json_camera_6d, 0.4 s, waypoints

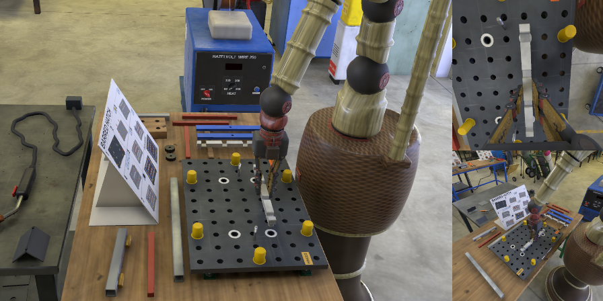R 109 108 1431, -7 84 53, 99 0 12, 19. Base. Camera 933, 7 -85 -52
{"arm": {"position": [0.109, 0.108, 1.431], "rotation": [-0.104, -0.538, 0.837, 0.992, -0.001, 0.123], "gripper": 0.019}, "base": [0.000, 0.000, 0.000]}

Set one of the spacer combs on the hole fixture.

{"arm": {"position": [0.109, 0.115, 1.434], "rotation": [-0.112, -0.534, 0.838, 0.992, -0.006, 0.128], "gripper": 0.000}, "base": [0.000, 0.000, 0.000]}
